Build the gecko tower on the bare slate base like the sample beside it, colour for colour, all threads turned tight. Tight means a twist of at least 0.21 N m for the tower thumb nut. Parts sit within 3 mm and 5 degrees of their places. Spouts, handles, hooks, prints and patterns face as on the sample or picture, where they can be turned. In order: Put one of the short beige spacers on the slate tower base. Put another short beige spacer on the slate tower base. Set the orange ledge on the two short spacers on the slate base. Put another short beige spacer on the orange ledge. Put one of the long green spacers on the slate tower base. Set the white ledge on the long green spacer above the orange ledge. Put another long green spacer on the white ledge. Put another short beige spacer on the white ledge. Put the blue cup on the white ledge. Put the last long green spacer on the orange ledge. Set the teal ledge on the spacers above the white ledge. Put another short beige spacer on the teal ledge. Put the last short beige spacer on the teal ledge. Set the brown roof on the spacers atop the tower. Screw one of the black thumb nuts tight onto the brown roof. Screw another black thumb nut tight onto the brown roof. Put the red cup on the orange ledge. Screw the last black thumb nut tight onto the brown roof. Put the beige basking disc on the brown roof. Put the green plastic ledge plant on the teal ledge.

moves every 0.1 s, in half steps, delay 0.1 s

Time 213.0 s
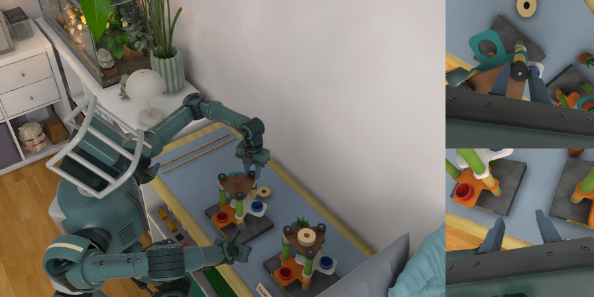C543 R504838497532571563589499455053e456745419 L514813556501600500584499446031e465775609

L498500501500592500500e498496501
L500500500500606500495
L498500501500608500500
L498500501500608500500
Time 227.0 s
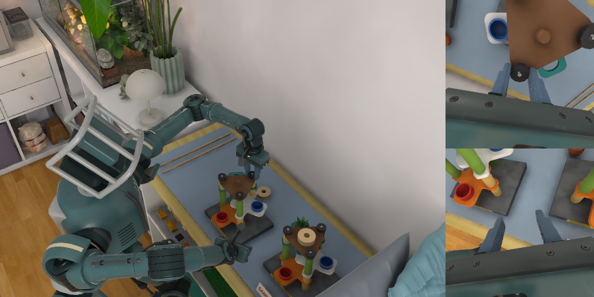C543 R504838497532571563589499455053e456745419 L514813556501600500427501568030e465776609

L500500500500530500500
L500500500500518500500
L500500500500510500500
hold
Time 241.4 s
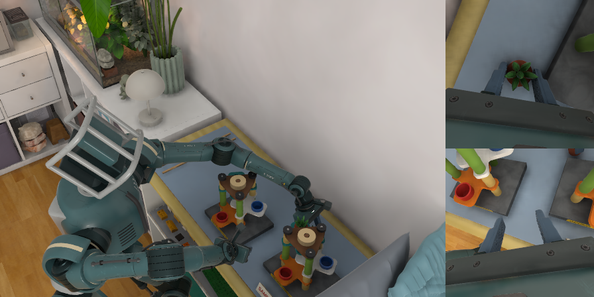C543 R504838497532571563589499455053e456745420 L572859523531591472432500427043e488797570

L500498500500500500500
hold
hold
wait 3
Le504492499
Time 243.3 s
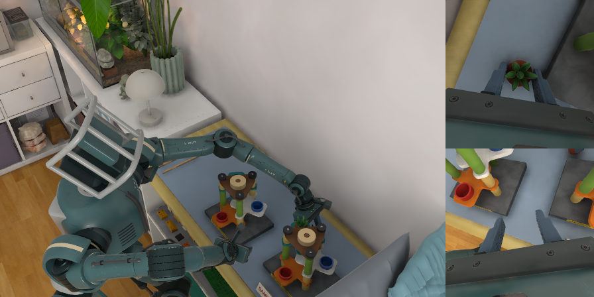C543 R504838497532571563589499455053e456745419 L571857523530591471431500427043e490787571

L462442566500522500500
L456442579501526502500
L454444582501526502500
L452446580500526500500
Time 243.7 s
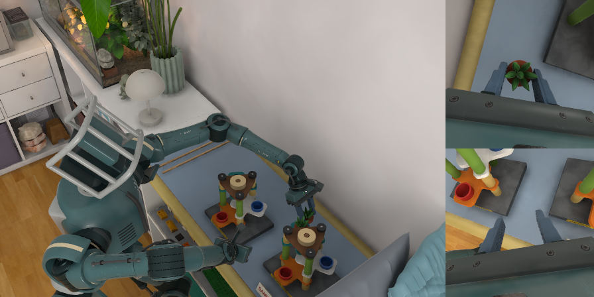C543 R504838497532571563589499455053e456745419 L564845536527591468422501438043e484781587

L453448582500526500500
L453450582501526502500
L453448582501528502500
L449448579500528500500
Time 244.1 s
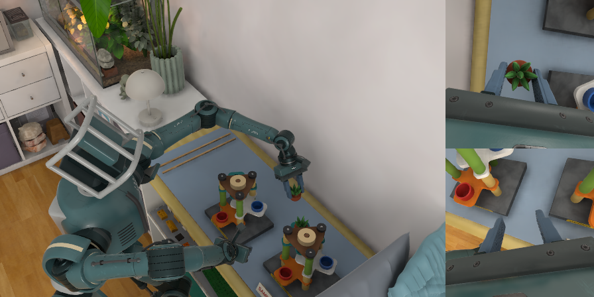C543 R504838497532571563589499455053e456745419 L553834554521591464411501454043e473777601

L447448578500526500500
L438450571499526503500
L429452563501526502500
L416458544500526500500
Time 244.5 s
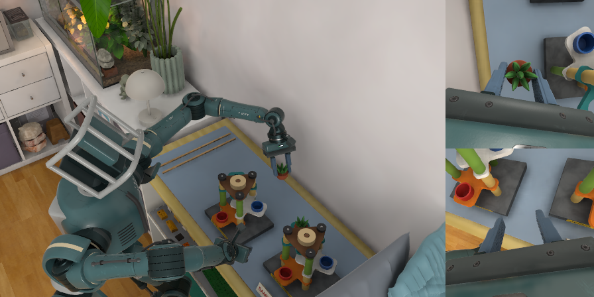C543 R504838497532571563589499455053e456745419 L541823570513591460404502472043e462776611

L406466522500526500500
L401478495501526502500
L398490470501526502500
L402500456501526502500
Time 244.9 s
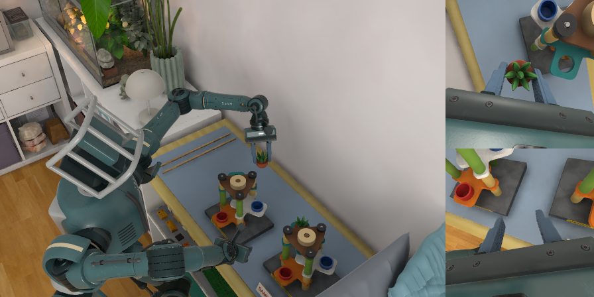C543 R504838497532571563589499455053e456745419 L522815575506591459400502491043e448776619

L407504452499524503500
L429512459499520503500
L450520471501514502500
L476516485500508500500
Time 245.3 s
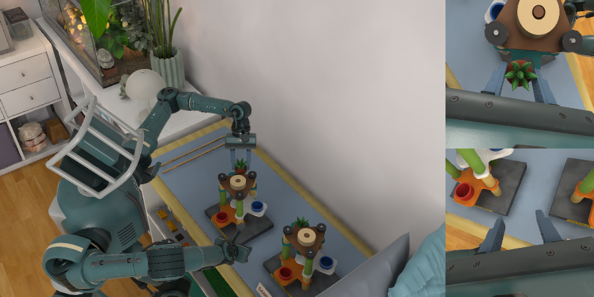C543 R504838497532571563589499455053e456745420 L503816566498591459400502509043e439778623

L492506494
hold
hold
hold
hold
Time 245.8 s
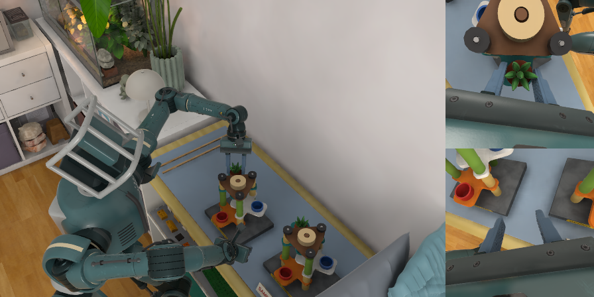C543 R504838497532571563589499455053e456745419 L499818564497591459401502512043e437778623

L502504499501498502500
L502508499
L502512499
L500512500
L501512502
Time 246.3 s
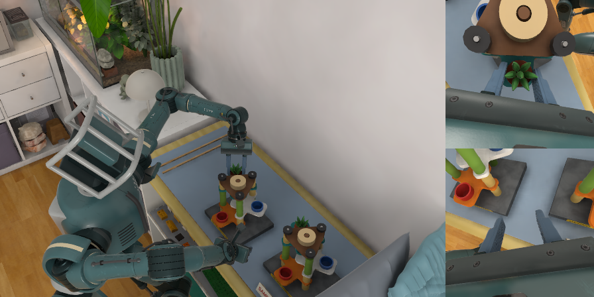C543 R504838497532571563589499455053e456745419 L500820564496591459401501511043e438778623

L501510502
L498512501
L498510501
L498508501
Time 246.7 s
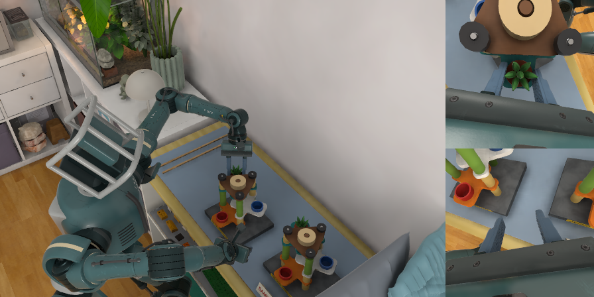C543 R504838497532571563589499455053e456745419 L500822564497591459401502511043e437779623

hold
hold
L498502501500500500516
hold
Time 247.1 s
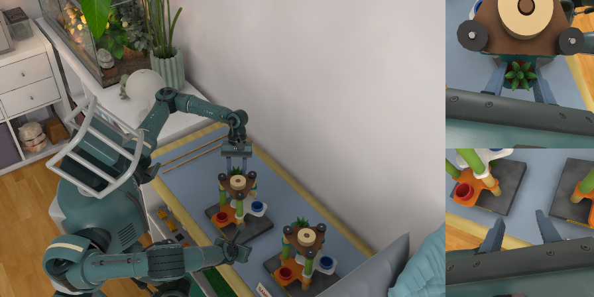C543 R504838497532571563589499455053e456745419 L500823564497591459401502511044e437779623

hold
hold
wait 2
L503490514
L504478528
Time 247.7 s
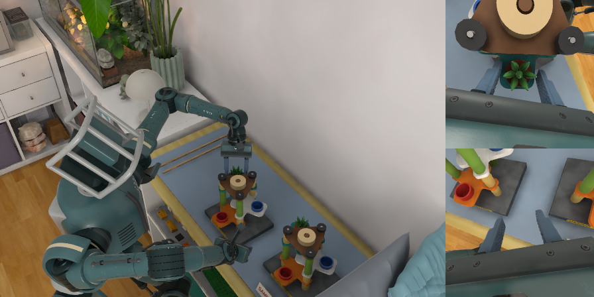C543 R504838497532571563589499455053e456745419 L500823564497591459401502511059e437779623

L503466533
L500458530
L492452524
L476452523
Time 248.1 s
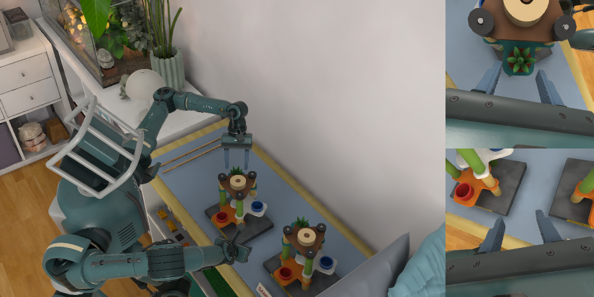C543 R504838497532571563589499455053e456745419 L500817570497591459401502511059e435778624

Re499500498 L453462536e456518509
L432478547
L423490552
L425498552
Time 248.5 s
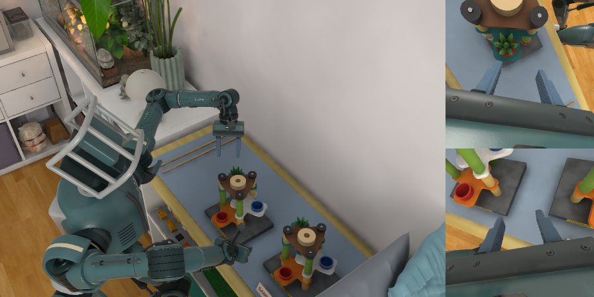C543 R504838497532571563589499455053e456746419 L491809578498591459401502511059e426782626

L439500543
L454500531
L476500517
hold
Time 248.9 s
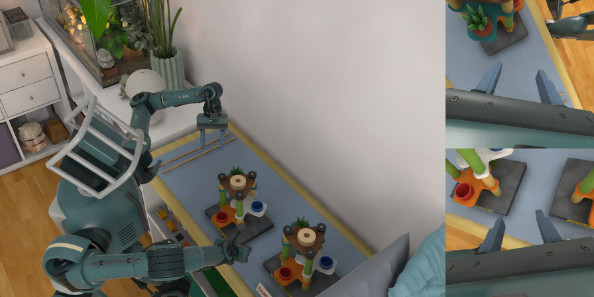C543 R504838497532571563589499455053e456745419 L477808587497591459401502511059e411786626

L500500500
hold
hold
hold
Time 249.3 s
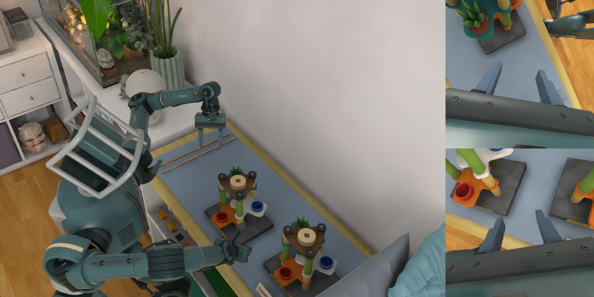C543 R504838497532571563589499455053e456745419 L476809587497591459401502511059e411786626

hold
hold
hold
hold
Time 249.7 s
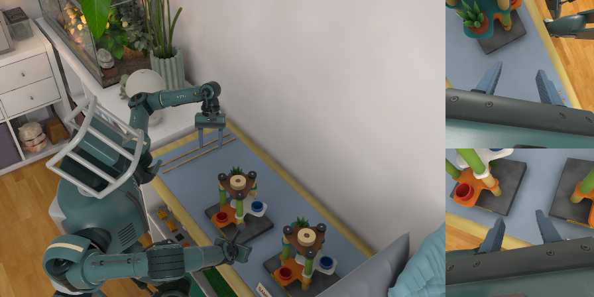C543 R504838497532571563589499455053e456746419 L476809587497591459401502511059e411786626

done
